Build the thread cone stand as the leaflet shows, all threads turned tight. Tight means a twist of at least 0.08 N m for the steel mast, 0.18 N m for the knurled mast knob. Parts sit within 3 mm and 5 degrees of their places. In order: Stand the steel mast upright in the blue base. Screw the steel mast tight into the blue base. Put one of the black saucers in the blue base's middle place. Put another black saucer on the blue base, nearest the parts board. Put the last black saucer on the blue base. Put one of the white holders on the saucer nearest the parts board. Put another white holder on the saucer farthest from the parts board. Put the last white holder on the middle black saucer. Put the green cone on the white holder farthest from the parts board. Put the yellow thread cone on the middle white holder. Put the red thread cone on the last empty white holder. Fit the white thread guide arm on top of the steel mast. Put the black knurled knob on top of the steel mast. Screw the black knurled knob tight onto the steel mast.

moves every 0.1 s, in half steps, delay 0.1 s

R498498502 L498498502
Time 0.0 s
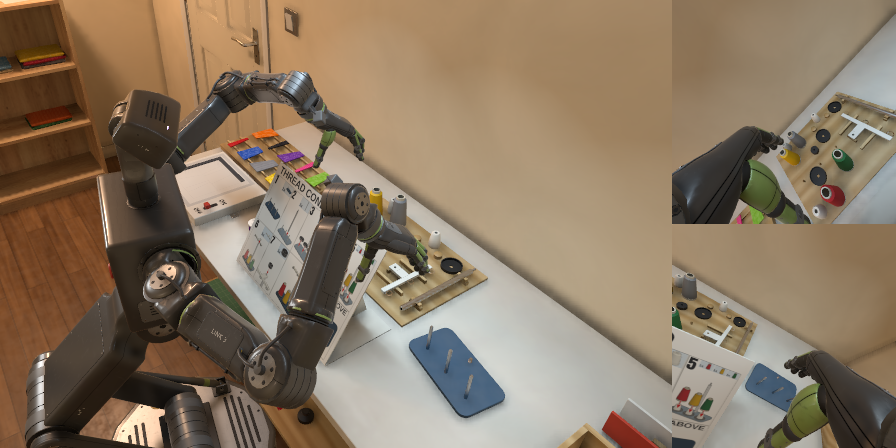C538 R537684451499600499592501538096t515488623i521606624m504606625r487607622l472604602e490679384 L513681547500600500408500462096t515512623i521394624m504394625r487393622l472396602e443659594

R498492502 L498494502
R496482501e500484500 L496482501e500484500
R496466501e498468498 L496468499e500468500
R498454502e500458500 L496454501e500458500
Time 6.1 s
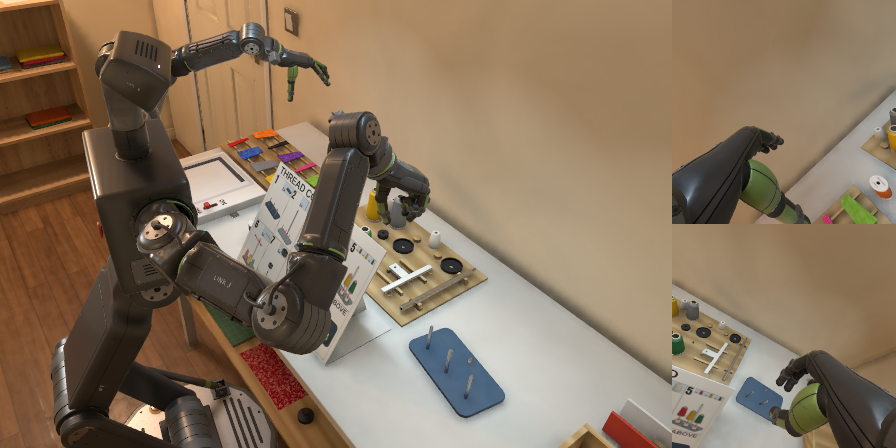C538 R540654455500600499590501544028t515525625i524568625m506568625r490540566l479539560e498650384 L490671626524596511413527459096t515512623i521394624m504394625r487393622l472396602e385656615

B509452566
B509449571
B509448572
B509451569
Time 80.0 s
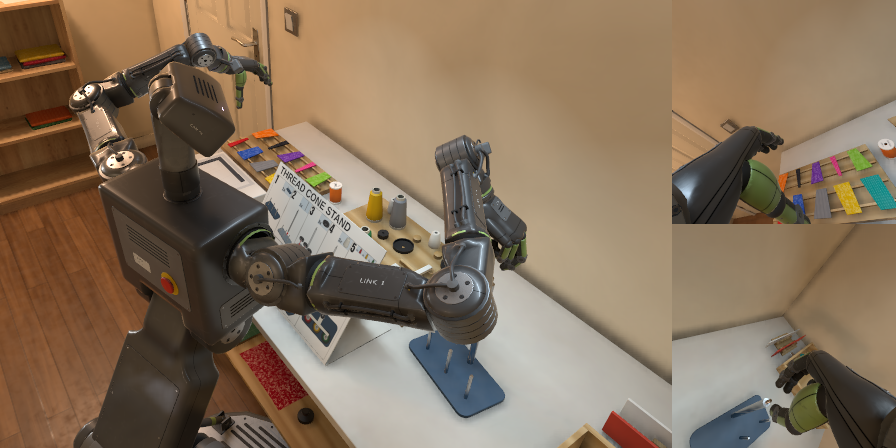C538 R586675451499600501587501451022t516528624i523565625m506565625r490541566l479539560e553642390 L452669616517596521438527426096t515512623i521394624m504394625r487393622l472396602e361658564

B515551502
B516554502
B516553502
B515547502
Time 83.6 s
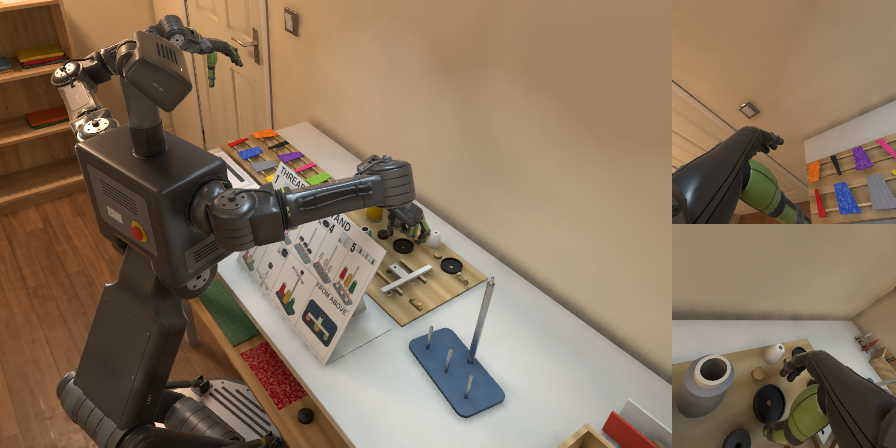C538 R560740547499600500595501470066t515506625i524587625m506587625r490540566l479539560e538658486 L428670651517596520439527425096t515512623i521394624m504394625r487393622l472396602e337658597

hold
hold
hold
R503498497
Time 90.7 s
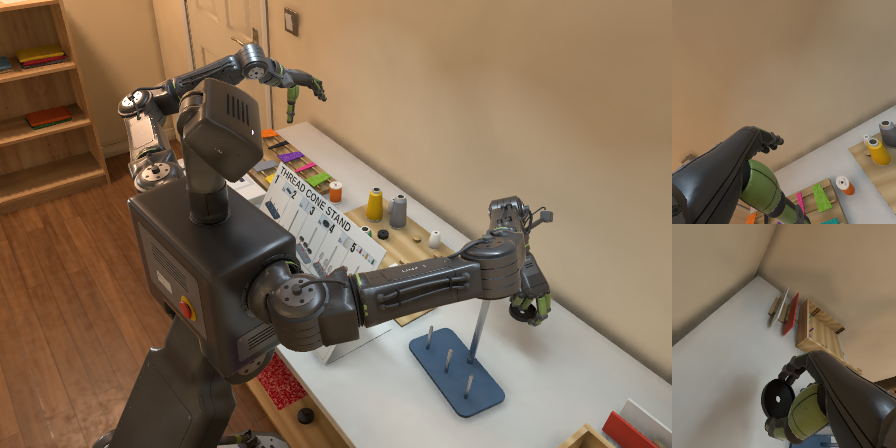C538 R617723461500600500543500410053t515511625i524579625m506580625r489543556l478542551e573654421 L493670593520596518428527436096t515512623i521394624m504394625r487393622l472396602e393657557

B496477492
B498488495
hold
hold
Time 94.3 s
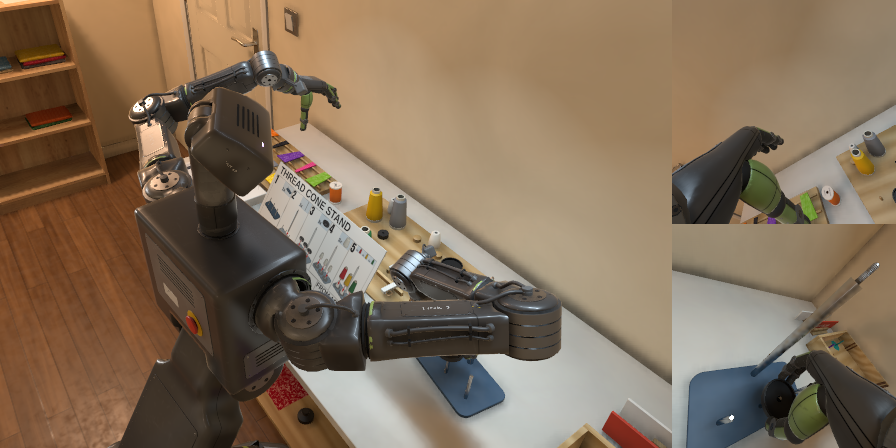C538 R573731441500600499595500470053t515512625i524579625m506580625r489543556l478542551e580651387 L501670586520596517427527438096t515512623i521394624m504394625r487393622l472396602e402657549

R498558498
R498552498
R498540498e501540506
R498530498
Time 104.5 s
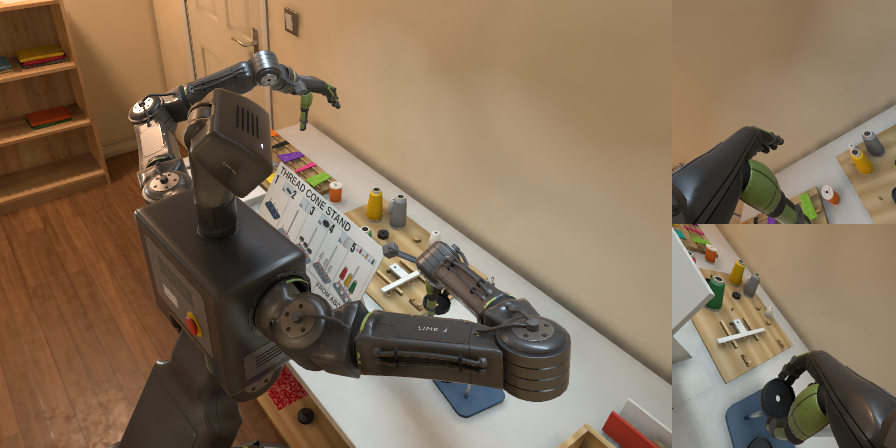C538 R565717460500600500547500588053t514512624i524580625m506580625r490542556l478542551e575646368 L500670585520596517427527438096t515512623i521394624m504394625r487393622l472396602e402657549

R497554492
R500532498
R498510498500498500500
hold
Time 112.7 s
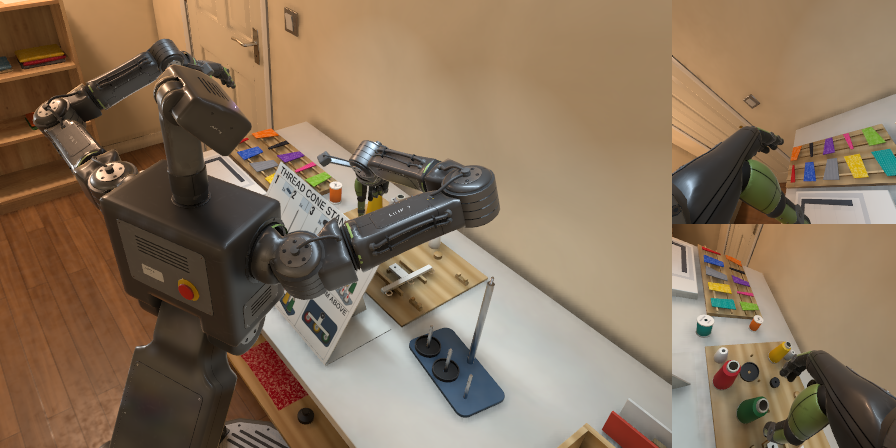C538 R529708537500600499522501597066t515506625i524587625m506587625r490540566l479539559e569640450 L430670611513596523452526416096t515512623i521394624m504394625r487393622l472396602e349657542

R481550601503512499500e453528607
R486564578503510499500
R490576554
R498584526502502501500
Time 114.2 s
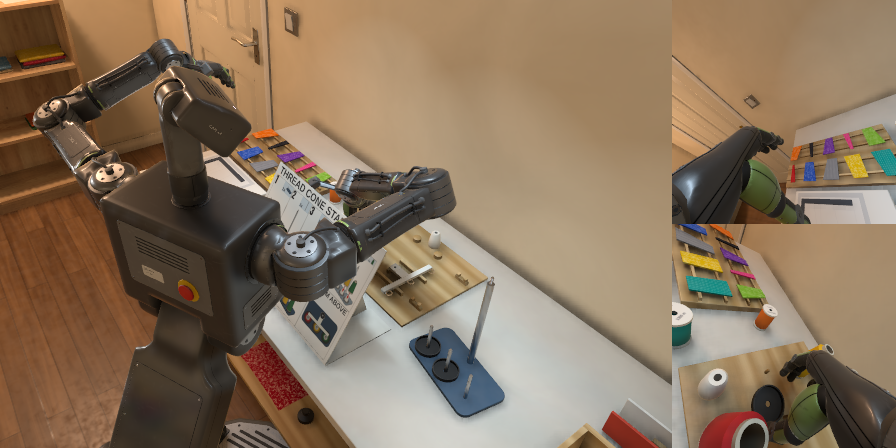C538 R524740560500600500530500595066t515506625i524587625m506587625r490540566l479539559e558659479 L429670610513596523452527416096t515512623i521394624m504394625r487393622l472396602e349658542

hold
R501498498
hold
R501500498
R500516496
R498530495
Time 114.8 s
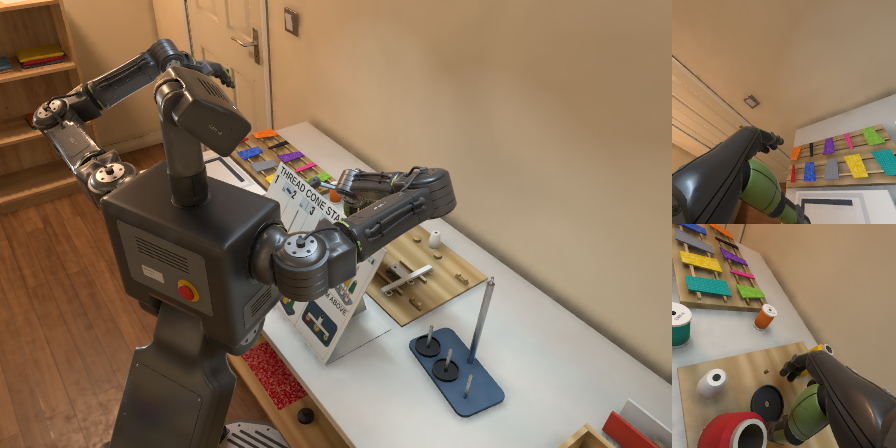C538 R525740560500600500530500595066t515506625i524587625m506587625r490540566l479539559e558659479 L429670610513596523452527416096t515512623i521394624m504394625r487393622l472396602e349658542

R500536496
R502530496
R500518496
hold
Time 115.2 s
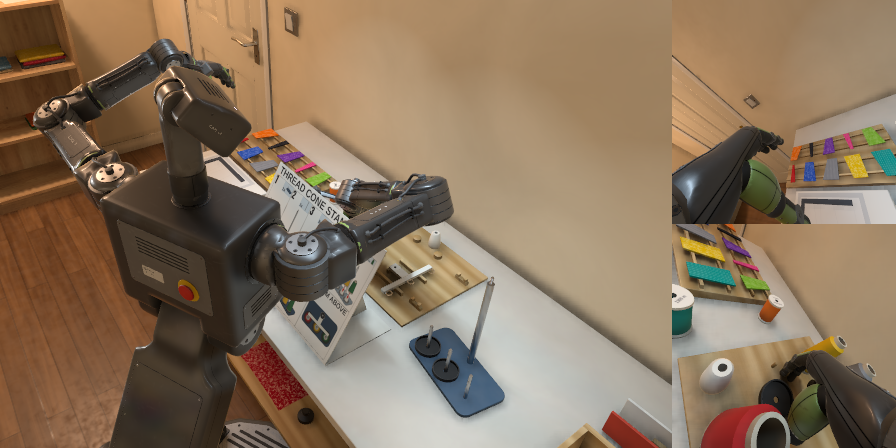C538 R524748559500600500530500595066t515506625i524587625m506587625r490540566l479539559e557664480 L429670610513596523452527416096t515512623i521394624m504394625r487393622l472396602e349658542

hold
Rt500504500i500495500m500495500
hold
Ri500495500
Rt500504500i500495500m500495500
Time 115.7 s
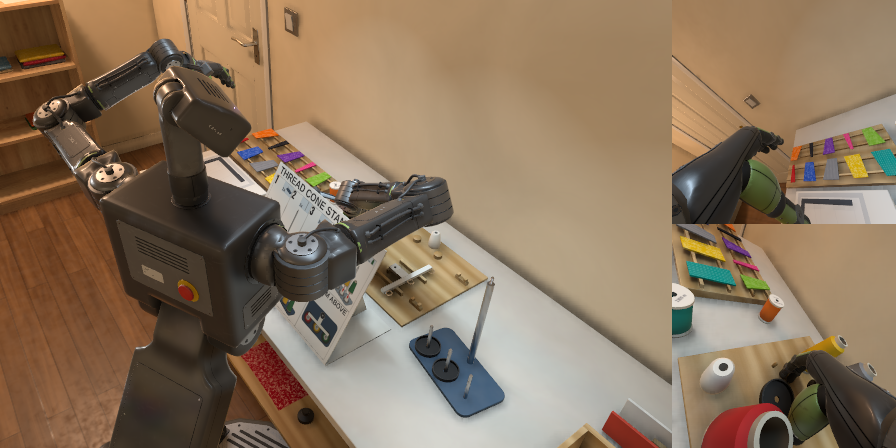C538 R524748559500600500530500595063t515507625i524584625m506585625r490540566l479539559e557664480 L429670610513596523452527416096t515512623i521394624m504394625r487393622l472396602e349658542

Ri500495500
Rt501504500i500495500m500495500
Rt501500500i500499500m500495500
hold
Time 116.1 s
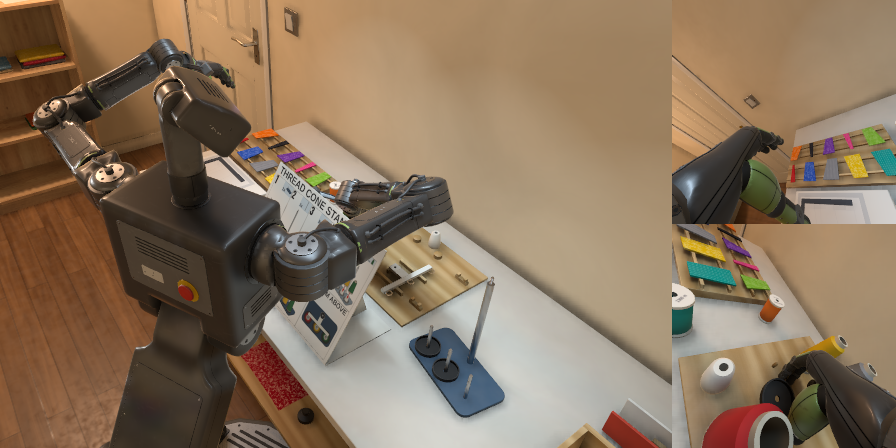C538 R524748559500600500530500595056t514509625i524579625m506580625r490540566l479539559e557664480 L429670610513596523452527416096t515512623i521394624m504394625r487393622l472396602e349658542

Rt500504500i500498500m500499500
Rt500510500i499496500m500499500r500500498l500500498
Rt500514499i499494499m500497499r500500497
Rm500496499l501500497
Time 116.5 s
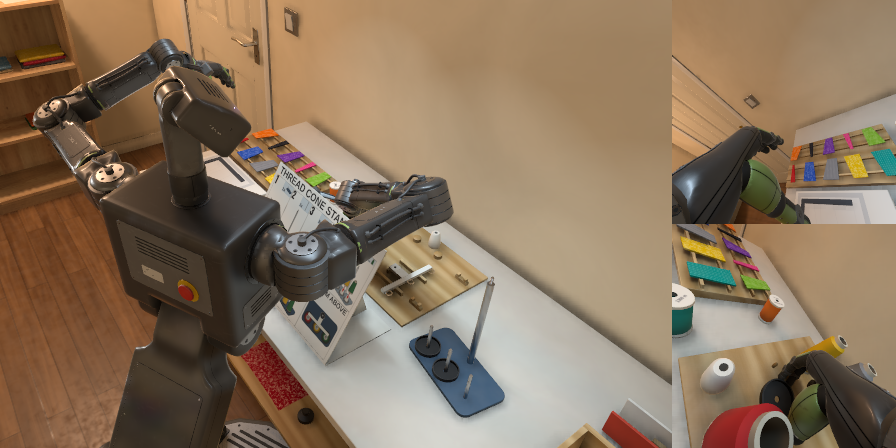C538 R524748559500600500530500595054t515510625i524579626m506579625r490540565l479539558e557664480 L429670610513596523452527416096t515512623i521394624m504394625r487393622l472396602e349658542

Ri500493499m500494499r500500497
Rr500500497l501500498
Rl500500498
R502496496r500500497l500500498
R502472496e500480500
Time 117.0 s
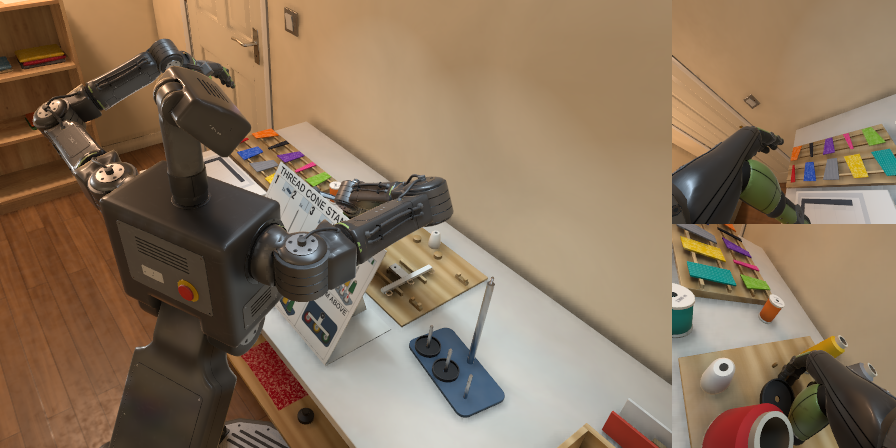C538 R524748559500600500530500595053t515510624i524578625m506578625r491540561l479539555e557664480 L429670610513596523452527416096t515512623i521394624m504394625r487393622l472396602e349658542

R501440498t501512499r499500497l500501498e502460496
R501414498e501442494
R500404496
R501396498r500501499l500501499
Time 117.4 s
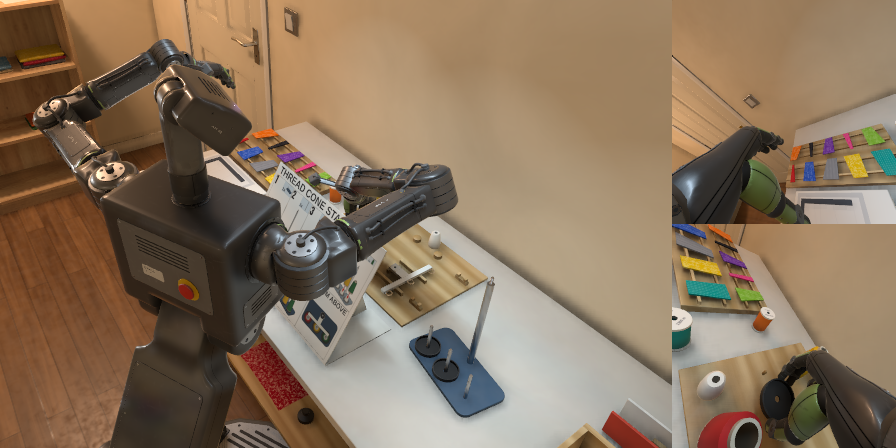C538 R525735559500600500530500595053t515510624i524578625m506578625r490540558l479540552e558656479 L429671610513596523452526416096t515512623i521394624m504394625r487393622l472396602e349657542

R499402497
R502420496
R501440498r500501499l500501499e494464495
R499466497e494478499
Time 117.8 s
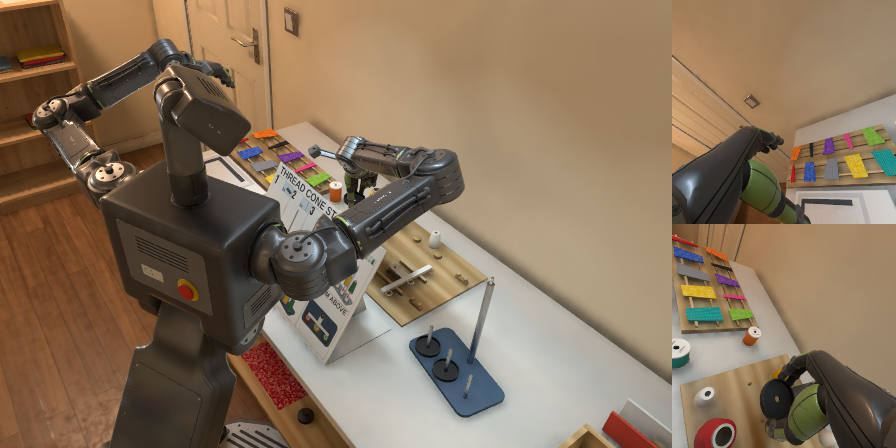C538 R525716559500600500530500595053t515510624i524578625m506578625r490541557l478541552e559646475 L429670610513596523452527416096t515512623i521394624m504394625r487393622l472396602e349657542

hold
Rr500502499
hold
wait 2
R501498498 B498499495
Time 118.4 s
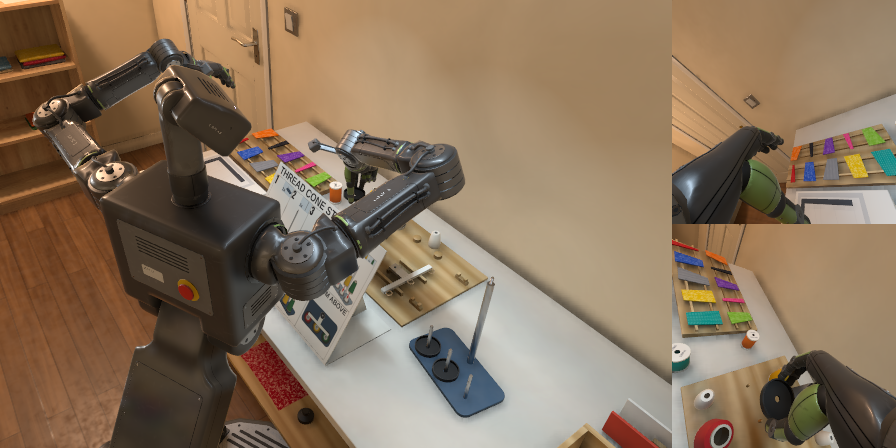C538 R524713559500600500530500595053t515510624i524578625m506578625r490543555l478542551e559643474 L429670610513596523452527416096t515512623i521394624m504394625r487393622l472396602e349657542

B491495482
B483489464
B476485449
B472483441
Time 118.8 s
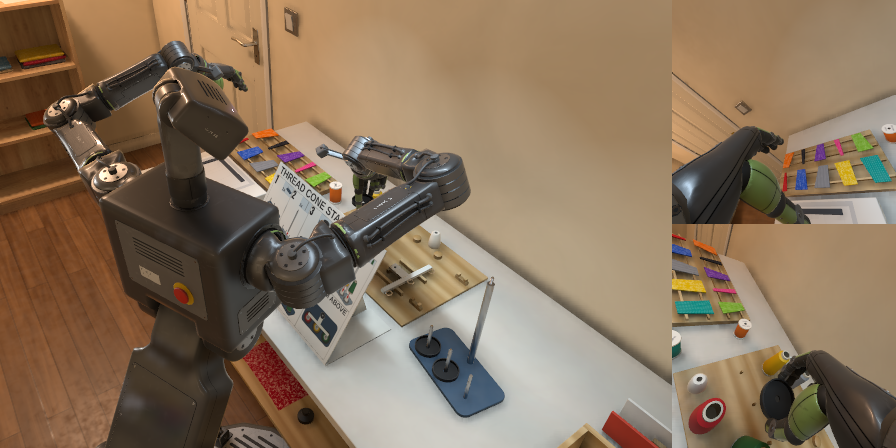C538 R532714549500600499537501593053t515510624i524578625m506578625r490543555l478542551e560643464 L441671606515596521446526420096t515512623i521394624m504394625r487393622l472396602e354657543

B472483442
B476486451
B484491466
B493496484
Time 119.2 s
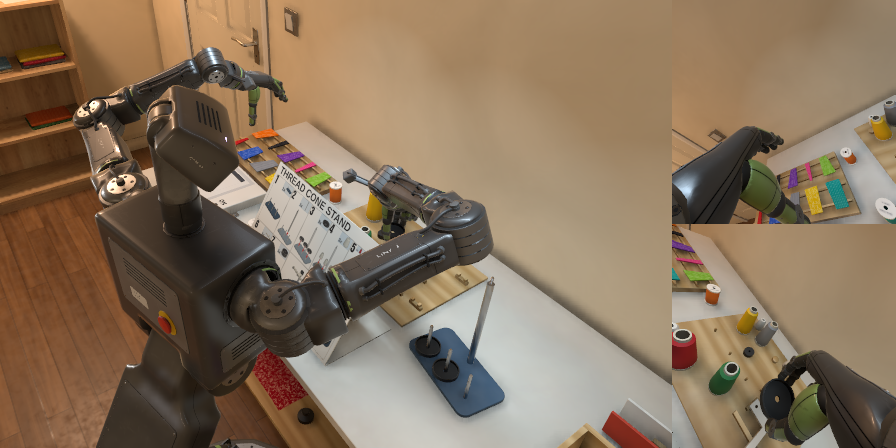C538 R548713517499600500551500586053t515510624i524578625m506578625r490543555l478542551e561643430 L468669589518596520434527430096t515512623i521394624m504394625r487393622l472396602e372657543

hold
hold
hold
hold
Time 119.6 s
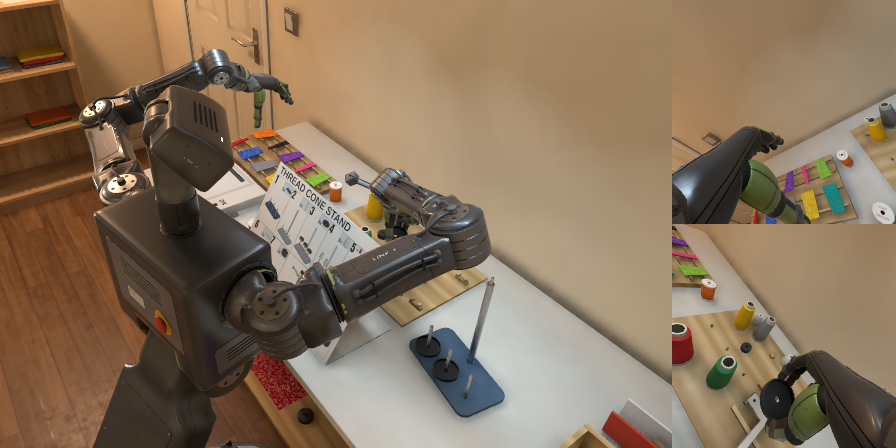C538 R549714518500600499553501585053t515510624i524578625m506578625r490543555l478542551e561643426 L469671590518596519433526430096t515512623i521394624m504394625r487393622l472396602e375657543

hold
hold
hold
hold
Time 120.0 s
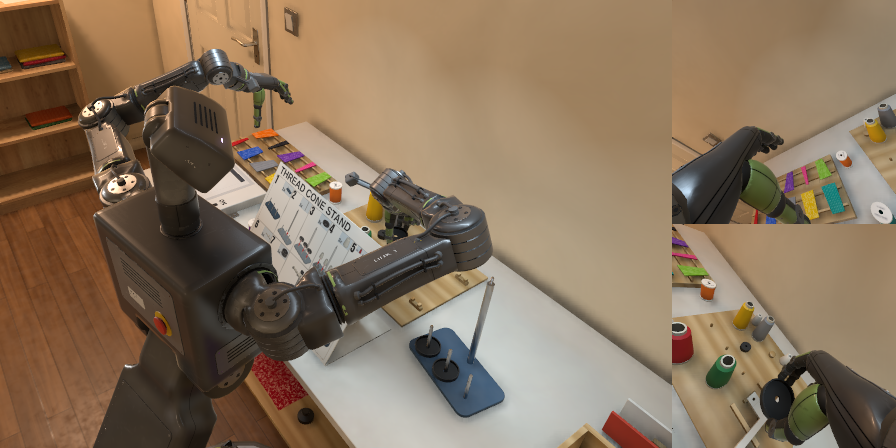C538 R549713516500600500553500585053t515510624i524578625m506578625r490543555l478542551e561643425 L469670589519596519433527431096t515512623i521394624m504394625r487393622l472396602e375657543

hold
R507494479500488500500
R514488456500476500500
R521482435502464500500
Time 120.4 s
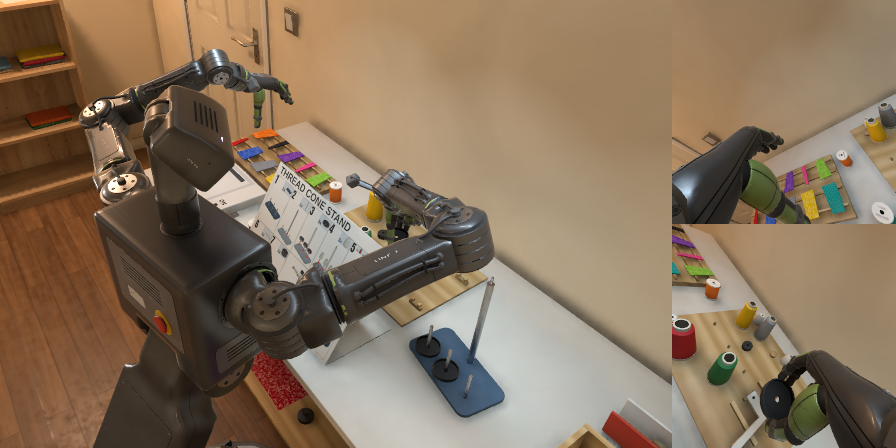C538 R550713514500600499547501588053t515510624i524578625m506578625r490543555l478542551e562643423 L469671590519596519433526431096t515512623i521394624m504394625r487393622l472396602e375657543

R524480424502456500500
R530476415500448500500
R532476409500442500500
R533476405500440500500
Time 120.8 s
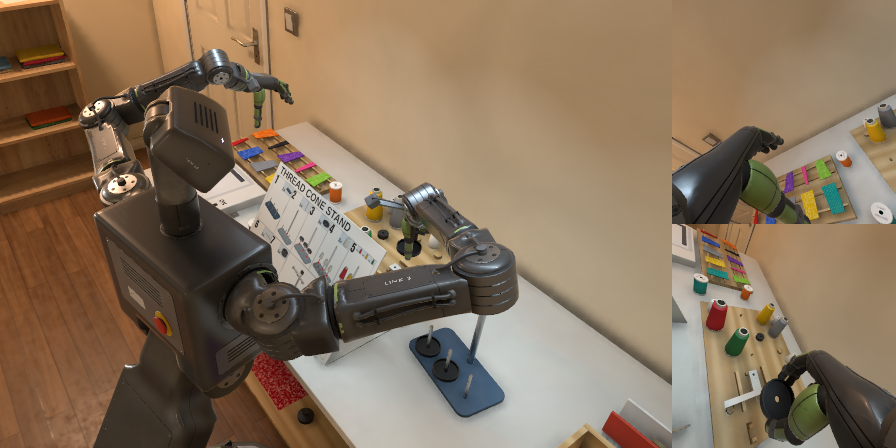C538 R556709498500600500515500599053t515510624i524578625m506578625r490543555l478542551e567644403 L469670589519596519433527431096t515512623i521394624m504394625r487393622l472396602e375657543

R533476405500440500500
R533476405498440501500
R531476403498440501500e492526437
R531474403500440502500e490518446
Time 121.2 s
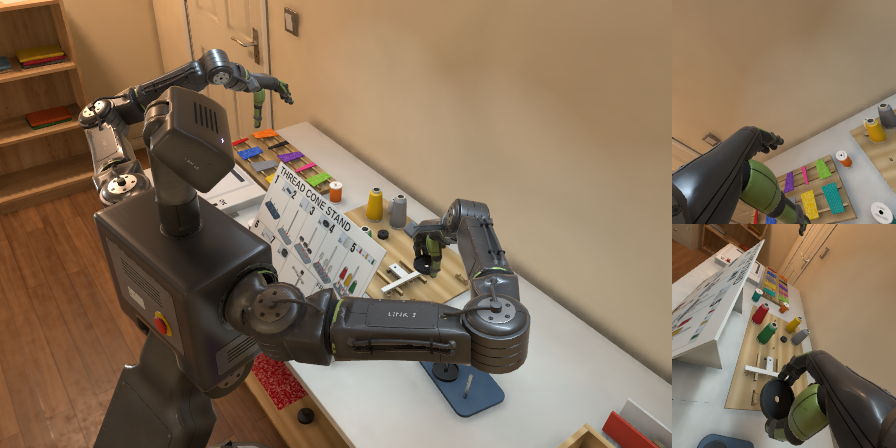C538 R563704478500600500471500596053t515510624i524578625m506578625r490543555l478542551e567651382 L469670589519596519433527431096t515512623i521394624m504394625r487393622l472396602e375657543

R531476404498440500500e491512461
R533476405498438500500e493506476
R533474405498438501500
R531474403498440501500
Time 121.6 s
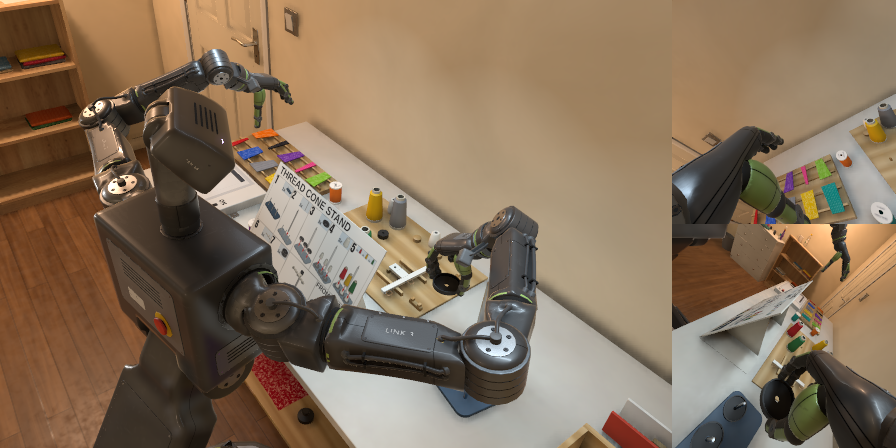C538 R570698457500600501432499574053t515510624i524578625m506578625r490543555l478542551e565654372 L469670589518596519433527431096t515512623i521394624m504394625r487393622l472396602e375658543

R531476403498440500500
R533478405498440500500
R530486408496442499500
R525514422496452499500
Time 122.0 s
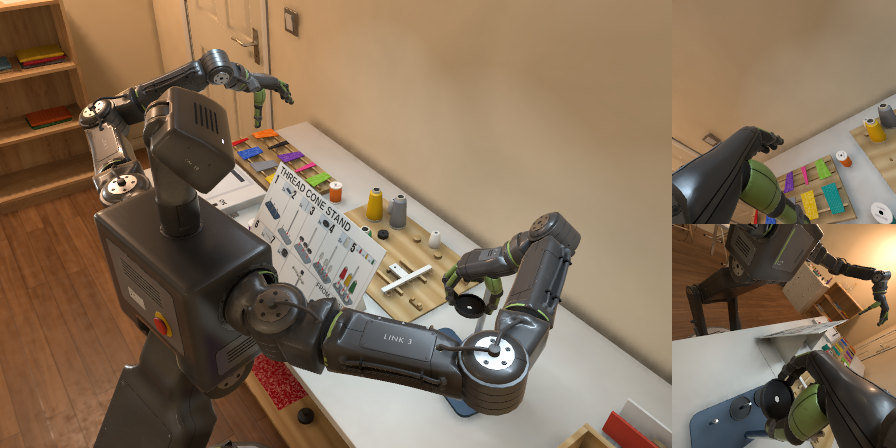C538 R577694437500600502407499538053t515510624i524578625m506578625r490543555l478542551e563655368 L470670589519596519433527431096t515512623i521394624m504394625r487393622l472396602e375657543

R520544439496462499500
R514570460496476501500e500514498
R505584481498488500500e502514500
R499590494e503518503
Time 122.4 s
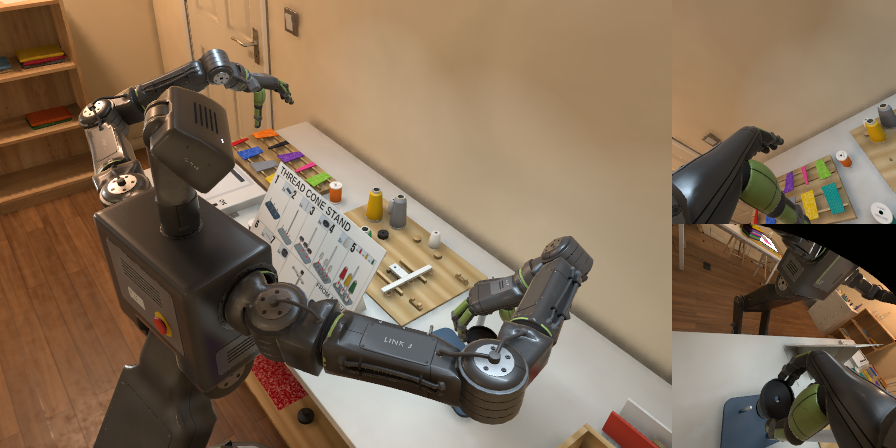C538 R581705426499600500401499515053t515510624i524578625m506578625r490543555l478542551e563658367 L470670589519596519433527431096t515512623i521394624m504394625r487393622l472396602e375657543

R499588498498498500500e503518507
R499574498
R499556498
R498530500
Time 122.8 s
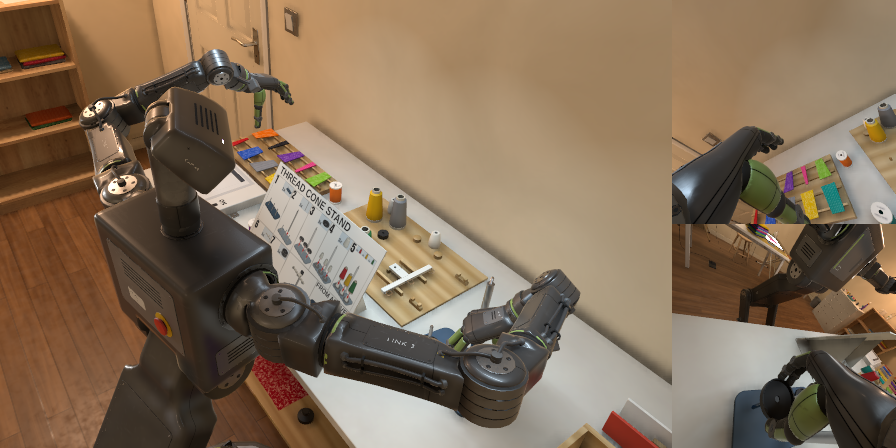C538 R581723426499600499401499513053t515510624i524578625m506578625r490543555l478542551e564661368 L470670589518596519433527431096t515512623i521394624m504394625r487393622l472396602e375658543

hold
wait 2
R499498498
hold
R496500499
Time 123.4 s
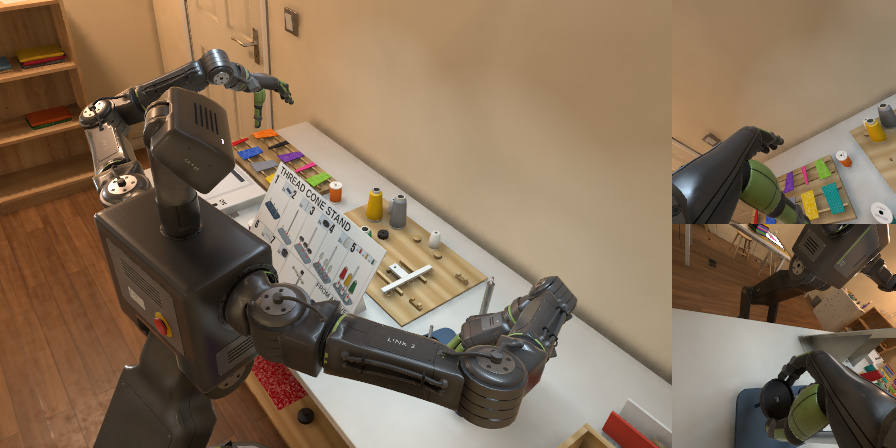C538 R581726426500600499401500513053t515510624i524578625m506578625r490543555l478542551e564662368 L470670589518596519433527431096t515512623i521394624m504394625r487393622l472396602e375658543

hold
hold
hold
R496506499
R496518499
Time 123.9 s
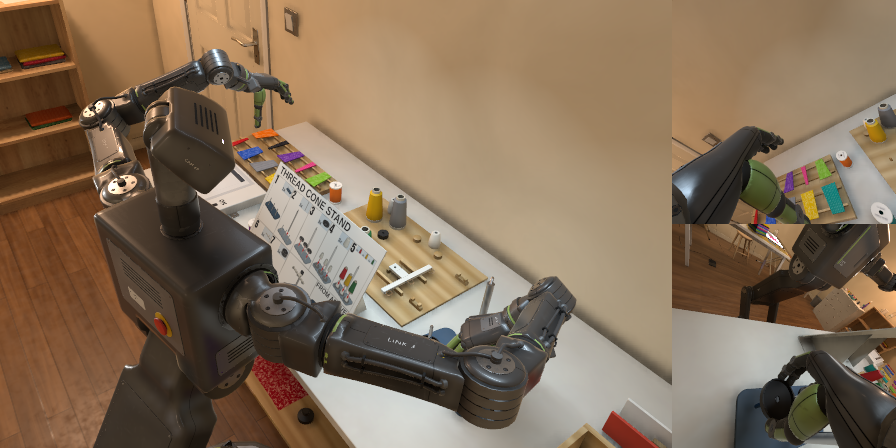C538 R580726426500600499401500513053t515510624i524578625m506578625r490543555l478542551e564662368 L470670589518596519433527431096t515512623i521394624m504394625r487393622l472396602e375658543

R497530497
R499538498
R498550500
R498558500
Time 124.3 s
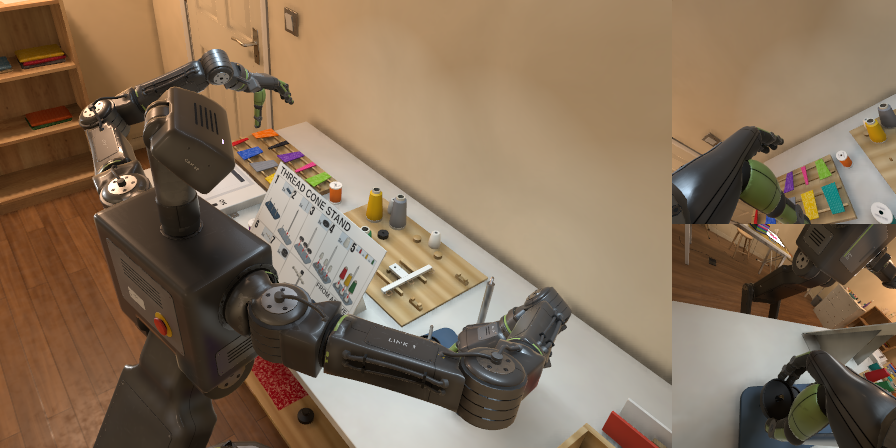C538 R580732425499600499401500513053t515510624i524578625m506578625r490543555l478542551e564664369 L470670589518596519433527431096t515512623i521394624m504394625r487393622l472396602e375658543

R498550500
R499536498
R499526498
R498522500
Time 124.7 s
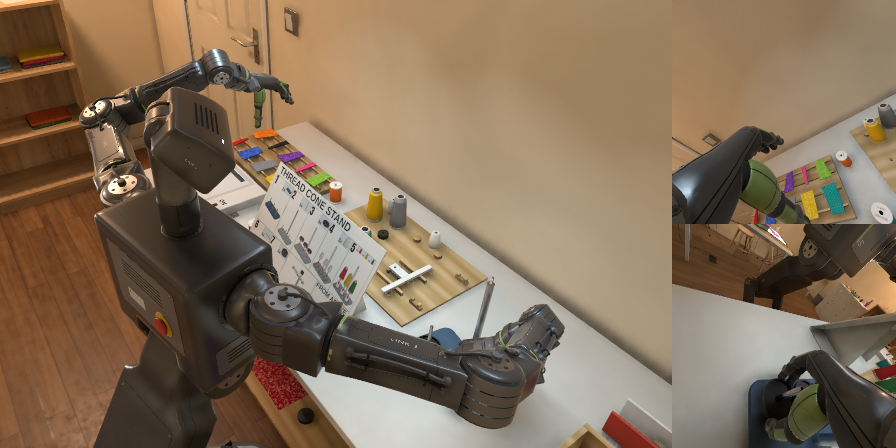C538 R580744425499600499401499513053t515510624i524578625m506578625r490543555l478542551e565668371 L470670589518596519433527431096t515512623i521394624m504394625r487393622l472396602e375658543

R498512500
hold
hold
hold
hold
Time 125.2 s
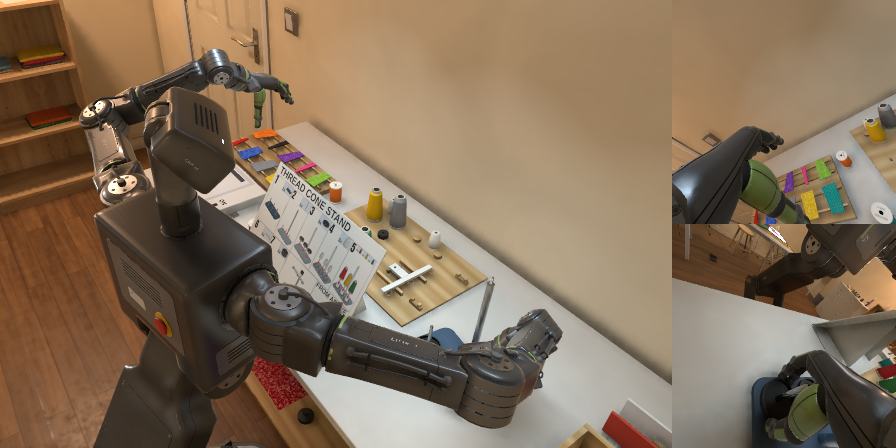C538 R580747425500600499401500513053t515510624i524578625m506578625r490543555l478542551e565669372 L470670589518596519433527431096t515512623i521394624m504394625r487393622l472396602e375658543

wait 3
Rt500506500i499497500m500497499
Rt500501500i500499500m500499500
Rt500498500i500502500m500502500
Rt500496500i500504500m500504500
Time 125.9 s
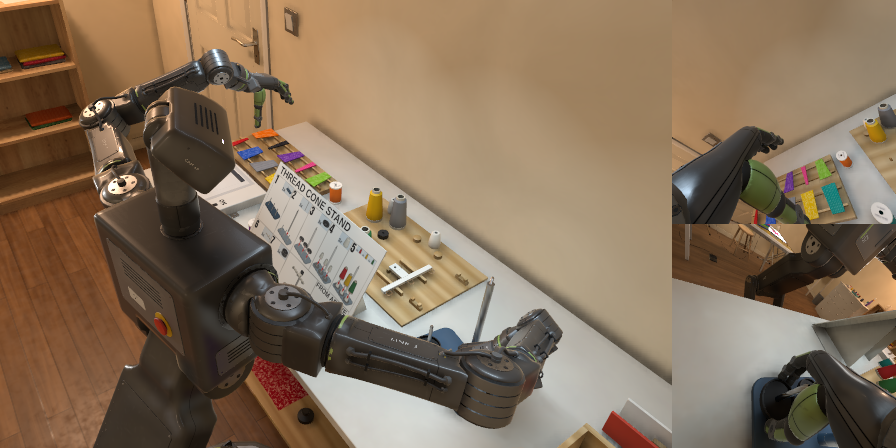C538 R580747425500600499401500513054t515510624i524579625m506579625r490543555l478542551e565669372 L470670589518596519433527431096t515512623i521394624m504394625r487393622l472396602e375658543

Rt500495500i500508500m500508500r500499502l500499501
Rt500497500r500496503l501498505
Rt501500500r500499505l500499503
Rr500499504l501499505
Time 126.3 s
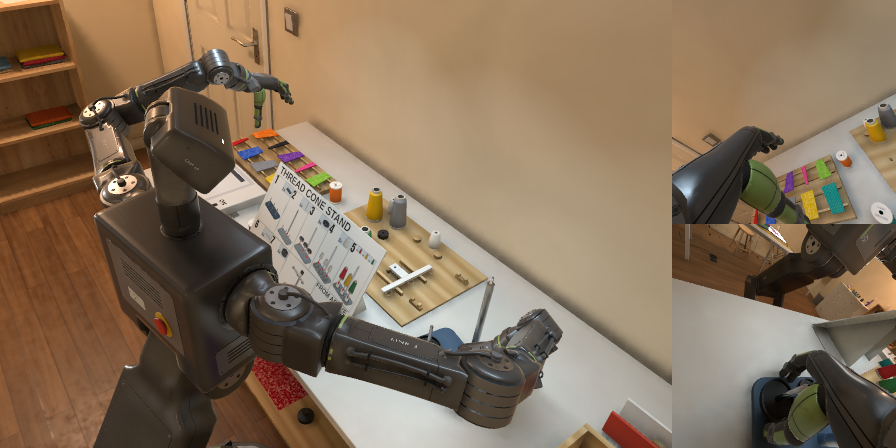C538 R580747425500600499401500513067t514505624i524586625m506587625r490540558l478540554e565669372 L470670589518596519433527431096t515512623i521394624m504394625r487393622l472396602e375658543

Rt500502500r499501505l501499504
hold
Rr500500503l500499502
hold
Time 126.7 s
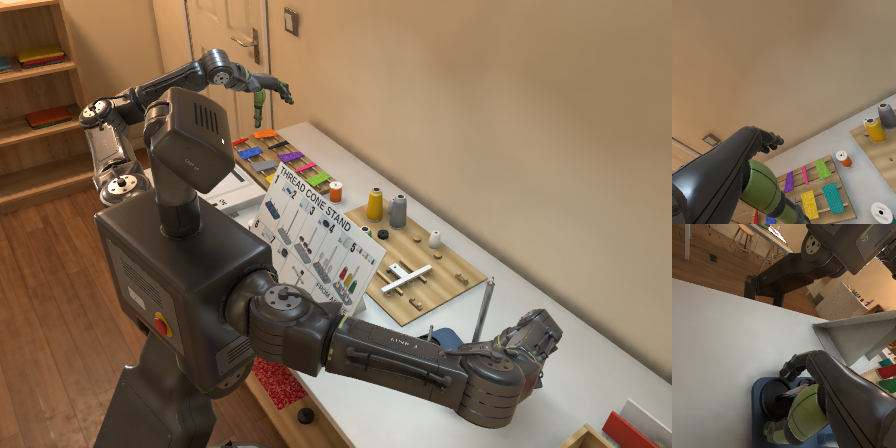C538 R580747425500600499401500513065t515507624i524587625m506587625r490541564l479539558e565669372 L470670589518596519433527431096t515512623i521394624m504394625r487393622l472396602e375658543

Rr500500502l500500501
R498482500r500499501e500490500
R498452500e498478491
R500424500
R498408500
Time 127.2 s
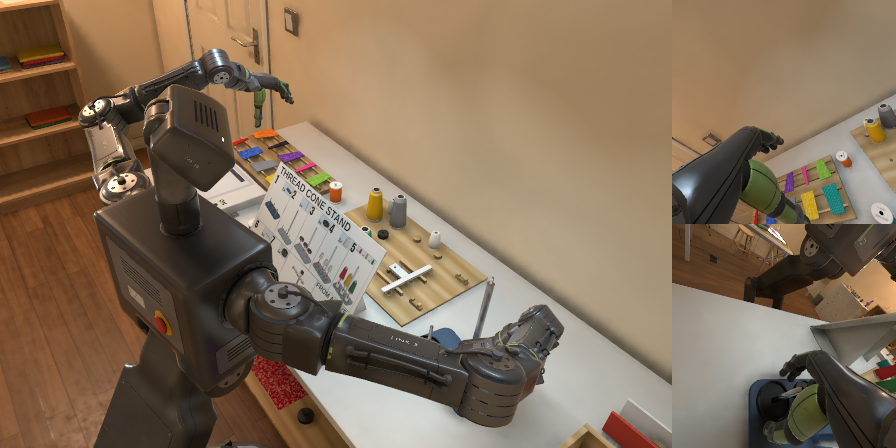C538 R580742426500600500401500513065t515507624i524587625m506587625r490540566l478539559e565666371 L470670589519596519433527431096t515512623i521394624m504394625r487393622l472396602e375657543

R498396500
R499394498
R499396498
R498396500e498474500
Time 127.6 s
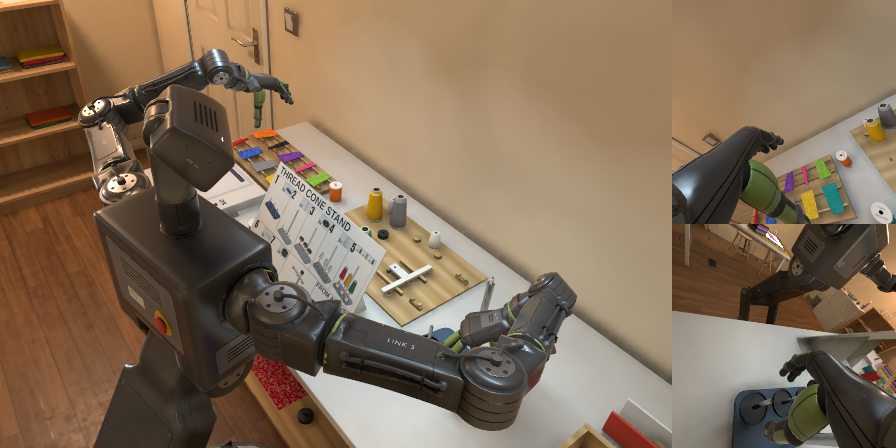C538 R580721426500600500401500513065t515507624i524587625m506587625r490540566l478539559e563662367 L469670589519596519433527431096t515512623i521394624m504394625r487393622l472396602e375657543

R498396500e499468504
R498396500
R498398500
R498402500
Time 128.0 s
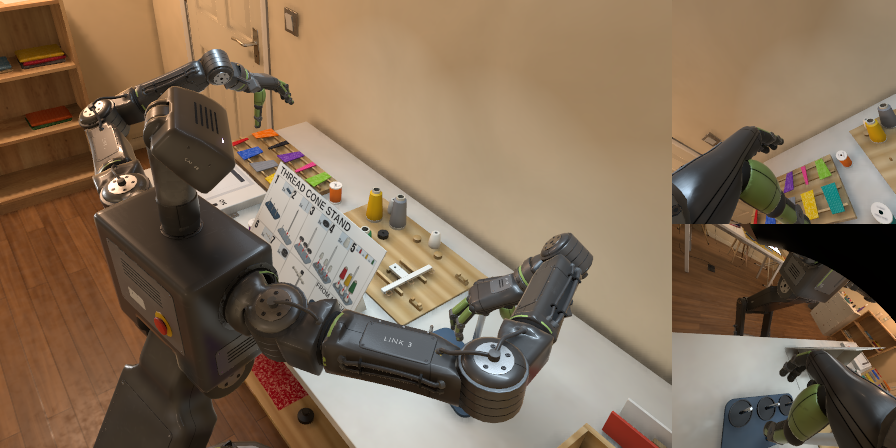C538 R580698426500600500401500513065t515507624i524587625m506587625r490540566l478539559e563656367 L470670589518596519433527431096t515512623i521394624m504394625r487393622l472396602e375657543

R500412498e499458514
R498428500e491438510
R498446500e488440507
R499472498
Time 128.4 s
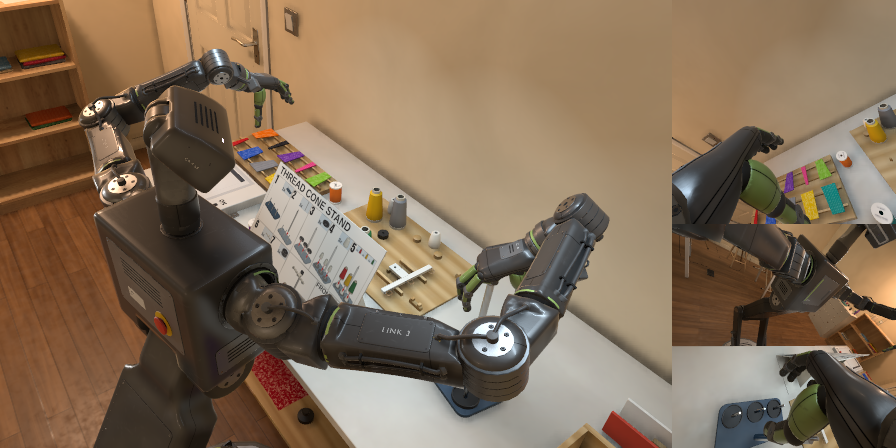C538 R580680426500600500401500513065t515507624i524587625m506587625r490540566l478539559e562647369 L470670589518596519433527431096t515512623i521394624m504394625r487393622l472396602e375657543

hold
hold
hold
hold
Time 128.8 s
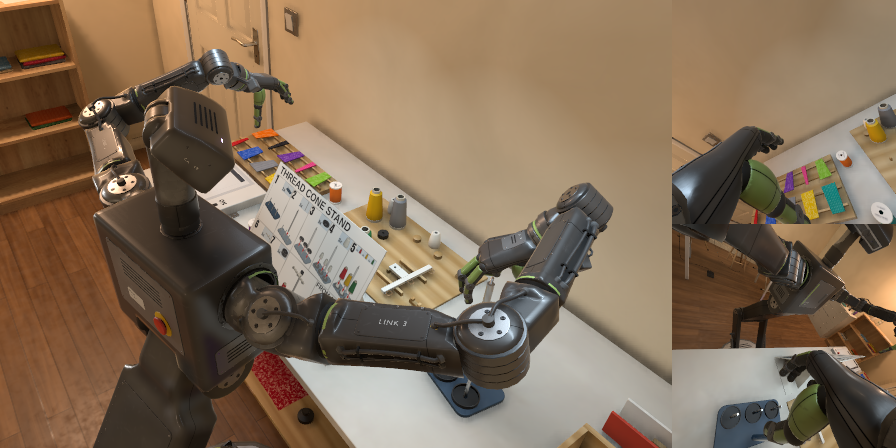C538 R580676426500600499401500513065t515507624i524587625m506587625r490540566l478539559e562643370 L470670589518596519433527431096t515512623i521394624m504394625r487393622l472396602e375657543

hold
B503506502
B510517506
B518530511
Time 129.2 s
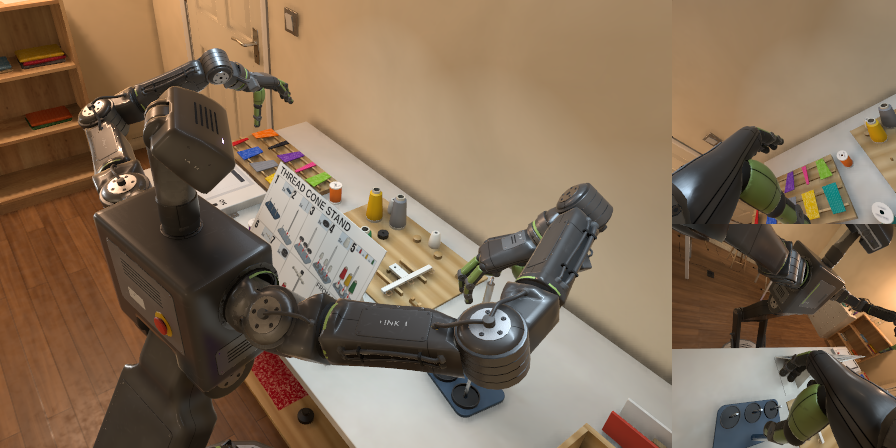C538 R580677427499600500401499513065t515507624i524587625m506587625r490540566l478539559e561643371 L469669589518596520433527430096t515512623i521394624m504394625r487393622l472396602e374657544

B525541515
B528547517
B528548517
B526543515
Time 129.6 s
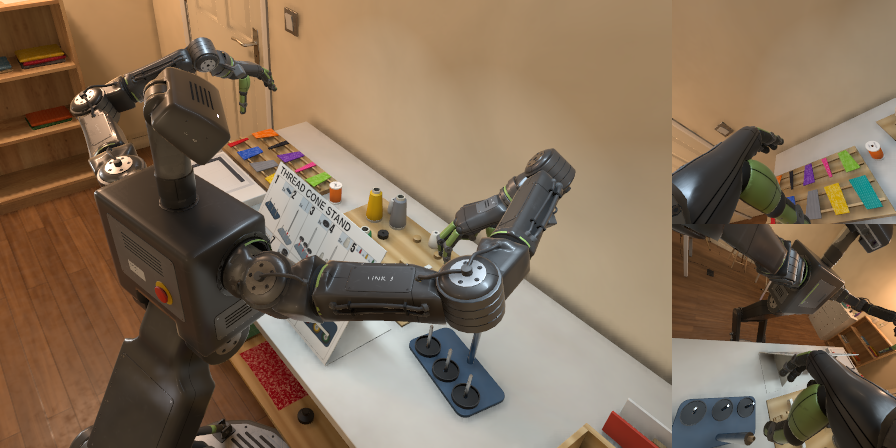C538 R574676455500600499400500508065t515507624i524587625m506587625r490540566l478539559e559643394 L455671613518596520437526427096t515512623i521394624m504394625r487393622l472396602e364658558

R502500486502502501500 B521534512
B513521508
B504508503
hold
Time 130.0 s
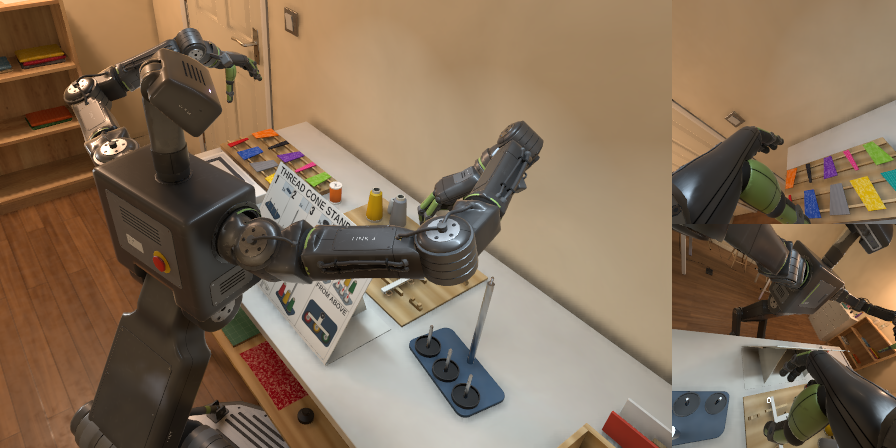C538 R568676474500600499400500506065t515507624i524587625m506587625r490540566l478539559e555643415 L444671628517596520439526425096t515512623i521394624m504394625r487393622l472396602e354657573

hold
hold
hold
hold
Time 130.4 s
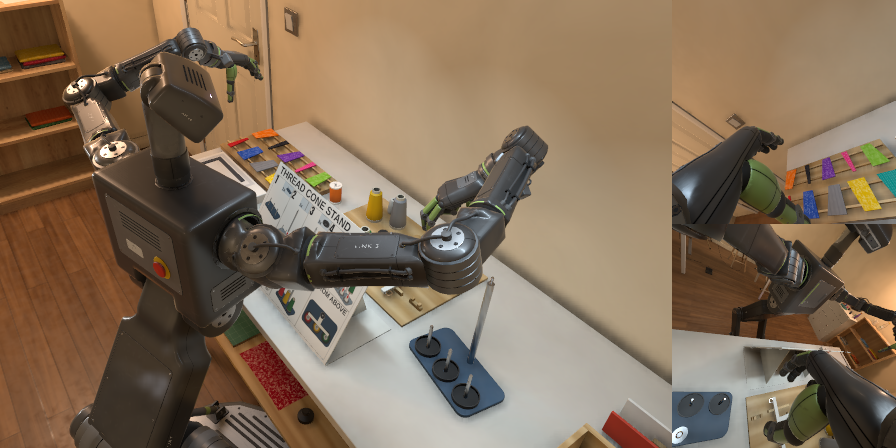C538 R569677471499600500400499506065t515507624i524587625m506587625r490540566l478539559e555643415 L446670625517596521439527426096t515512623i521394624m504394625r487393622l472396602e354657572

hold
hold
hold
hold
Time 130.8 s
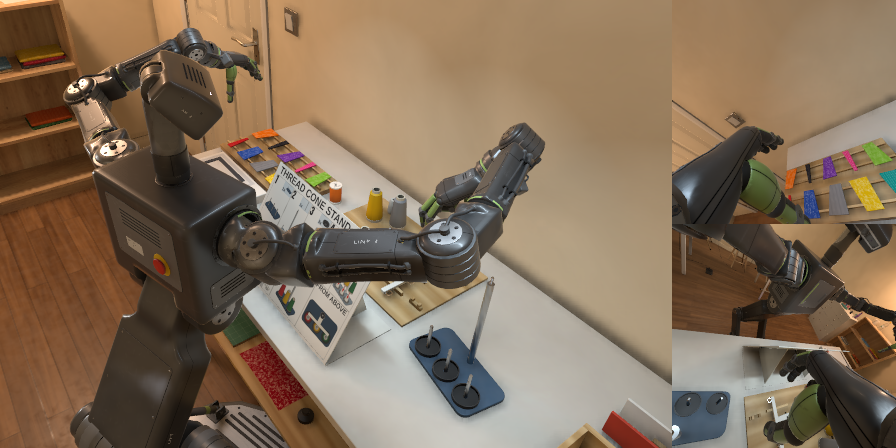C538 R569676473500600499400500506065t515507624i524587625m506587625r490540566l478539559e555643415 L445671627517596520439526425096t515512623i521394624m504394625r487393622l472396602e354657573

R483510520t500507500i499493500m500493500
R464522547t500502500i499499500m500499500
R446530569500502500500t500506500i500497500m500497500r500501499l500500499
R434536582i500495500m500495500r500500501l501500500e507492538
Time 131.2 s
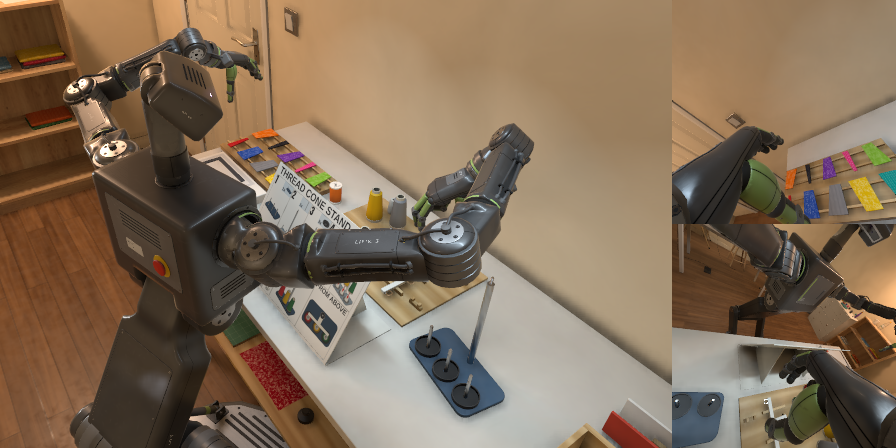C538 R564680479500600499400500506058t515510625i523584625m506584625r490540566l478539559e555643417 L445670626517596521439527425096t515512623i521394624m504394625r487393622l472396602e355657573

R428540588500502500500t500504500i500495500m500495500r500500501e506488548
R427542590t500504500i500495500m500495500l500500501e506492559
R427542590502504501500t500504500i500496500m500496500e504492564
R427542590t500499500i500499500m500499500
